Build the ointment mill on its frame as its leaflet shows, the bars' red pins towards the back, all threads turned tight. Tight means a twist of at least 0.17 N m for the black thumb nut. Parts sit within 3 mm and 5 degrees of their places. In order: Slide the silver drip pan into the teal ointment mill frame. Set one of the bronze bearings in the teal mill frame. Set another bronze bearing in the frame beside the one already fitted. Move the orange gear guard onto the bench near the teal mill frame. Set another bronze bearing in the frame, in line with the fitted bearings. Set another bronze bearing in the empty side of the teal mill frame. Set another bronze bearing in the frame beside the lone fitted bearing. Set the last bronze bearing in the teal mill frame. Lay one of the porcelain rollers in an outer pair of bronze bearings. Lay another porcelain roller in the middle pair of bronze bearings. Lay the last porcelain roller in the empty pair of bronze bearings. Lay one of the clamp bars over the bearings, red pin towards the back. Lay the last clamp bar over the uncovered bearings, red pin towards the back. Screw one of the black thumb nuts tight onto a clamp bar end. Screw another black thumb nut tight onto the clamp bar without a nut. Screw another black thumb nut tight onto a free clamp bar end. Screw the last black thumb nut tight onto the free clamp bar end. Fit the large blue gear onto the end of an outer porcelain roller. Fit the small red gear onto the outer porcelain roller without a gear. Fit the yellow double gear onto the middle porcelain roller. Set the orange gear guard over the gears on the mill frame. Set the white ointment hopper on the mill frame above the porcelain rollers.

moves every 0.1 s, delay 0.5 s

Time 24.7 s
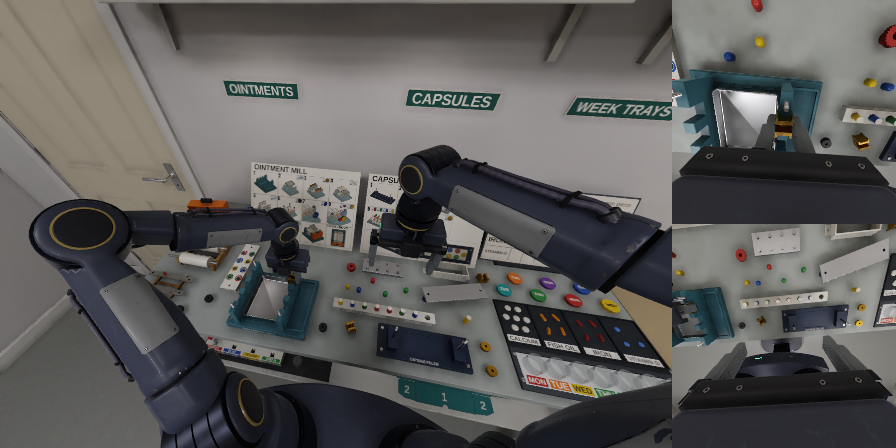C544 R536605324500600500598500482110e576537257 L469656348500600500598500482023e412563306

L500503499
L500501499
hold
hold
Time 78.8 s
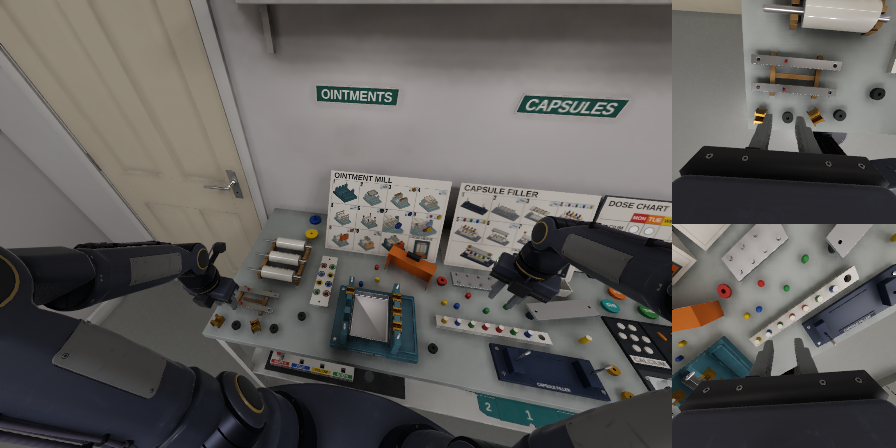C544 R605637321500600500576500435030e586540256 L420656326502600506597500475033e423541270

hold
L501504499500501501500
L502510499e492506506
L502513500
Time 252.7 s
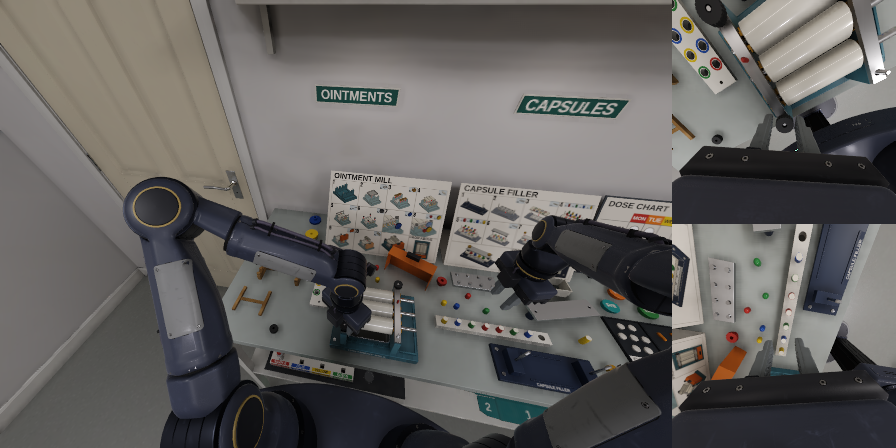C544 R605637322500600500508500400031e577538260 L507650311500600500578500437031e436560318

L499499499500443500500
L499500499500444500500
L500500499500448500469e507491489
L500499499500467500500
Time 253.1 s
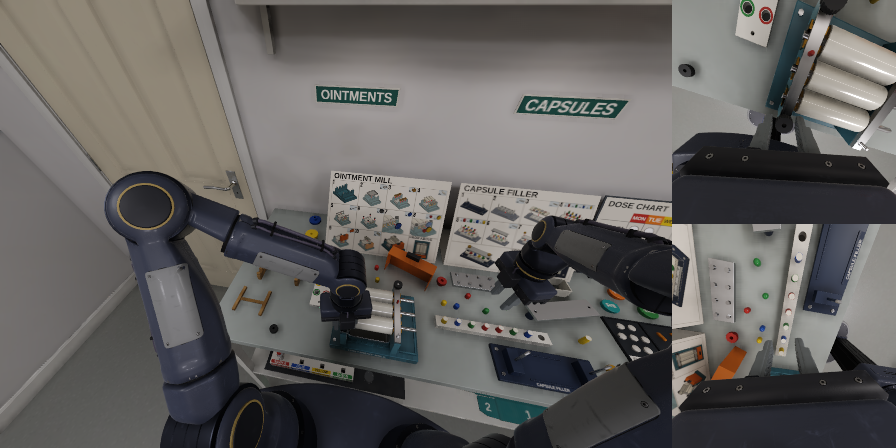C544 R605637322500600500508500400031e577538261 L507650311500600500598500517031e439553311

L499499499500488500500
hold
hold
hold
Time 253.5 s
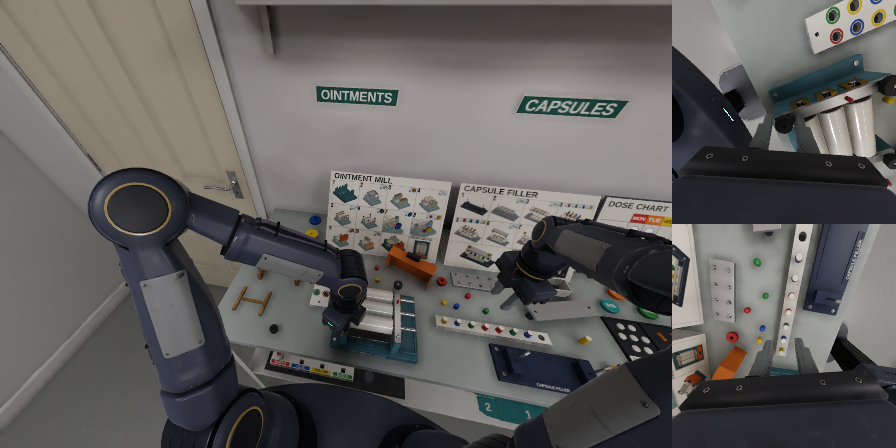C544 R605637322500600500508500400031e577538261 L507651311500600499551501586031e443548305

hold
hold
L500500500501524500500
L500500500501548500500e493509512
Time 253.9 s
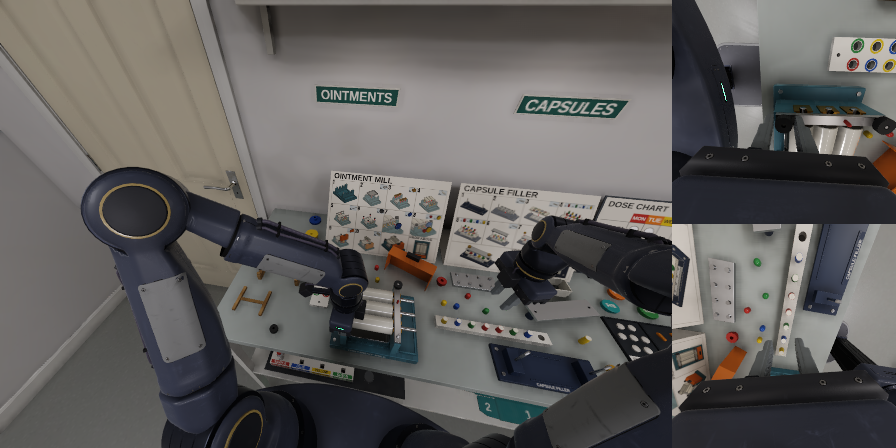C544 R605637322500600500508500400031e577538261 L507650311500600499524501597025e444546303

L500500499500556499500
L499500499500557499500
L499500499500558500500e492513516
L499500499500557500500
L499500499500556500500e492516516
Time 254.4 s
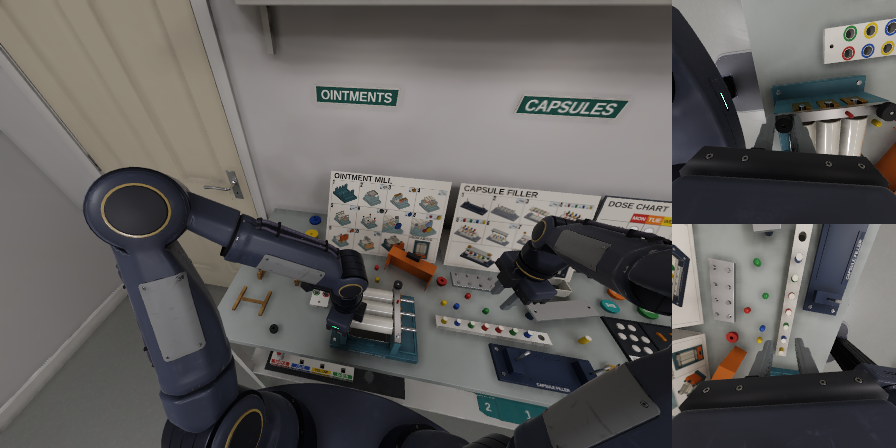C544 R605637322500600500508500400031e577538261 L507650311500600500547500588024e443547304

L499500499500556500500
L499500499500557500500e492518517
L498500499500557500500
L498500499500558500500e493520517
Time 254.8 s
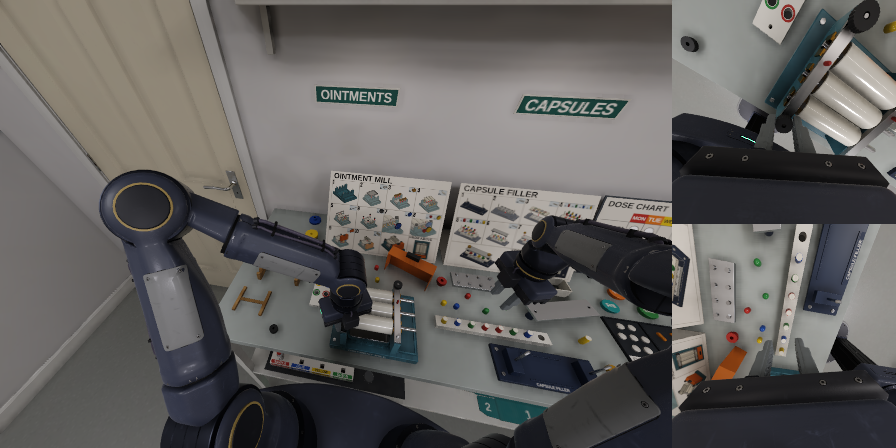C544 R605637322500600500508500400031e577538260 L507651311500600500598500520024e440552310

L498500499500556500500
L498500499500557500500e494522516
L498500500500557500500
L498500500500557500500e496523515
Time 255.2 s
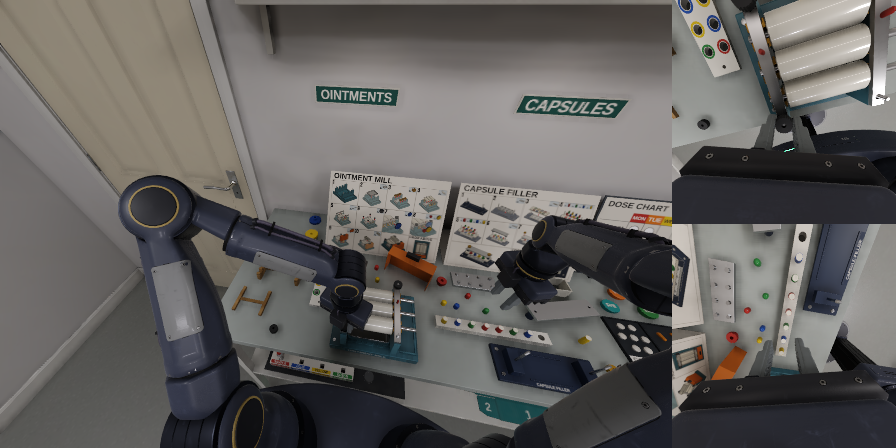C544 R605637322500600500508500400031e577538260 L507650311500600500572500430024e436561319

L498500500500556500500
L498500500500556500500e498524513
L498500500501556500500
L498500501501557500500e499524512
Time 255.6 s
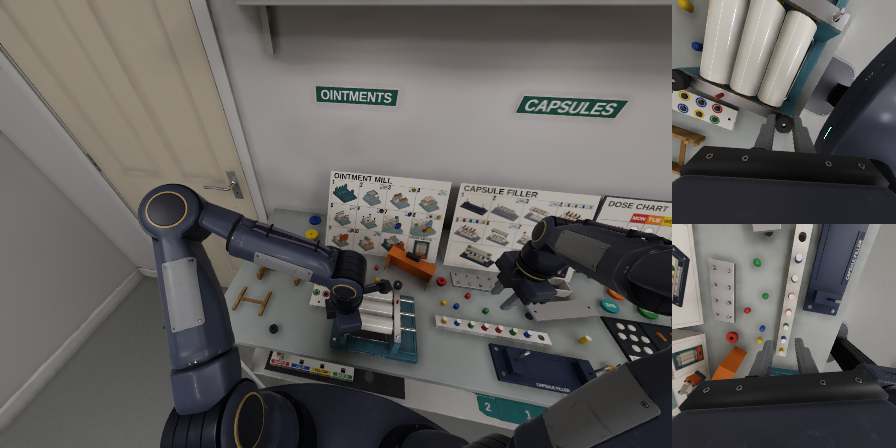C544 R605637322500600500508500400031e577538261 L507651311500600500504500400024e434568324

L498500501501556500500
L498500501501556500500e501523510
L498500501501557500500
L499500501501557500500e502521508
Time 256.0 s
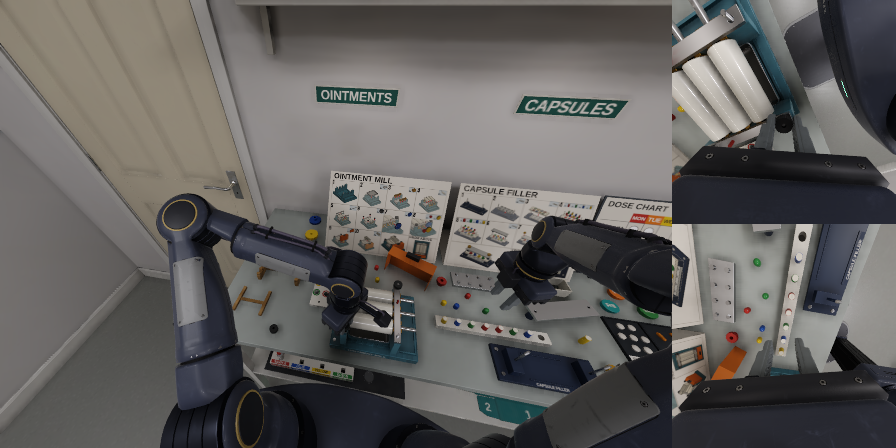C544 R605637322500600500508500400031e577538261 L507651311501600500427500432024e433578330

L499500501501557500500
L499500501500557500500e503522507
L499500501500558500500
L499500501500558499500e505522505
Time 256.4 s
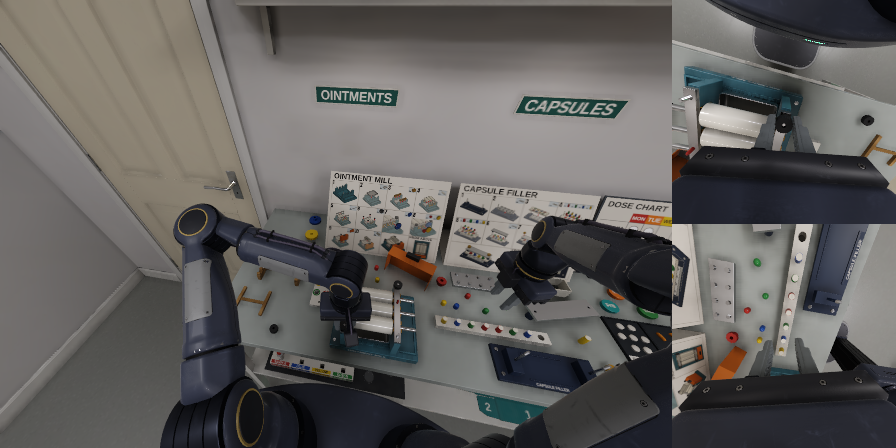C544 R605637322500600500508500400031e577538261 L507651311500600499403500523024e433590336

L499500500500552499510
L500500500500532499507
L500500500500511500500
hold
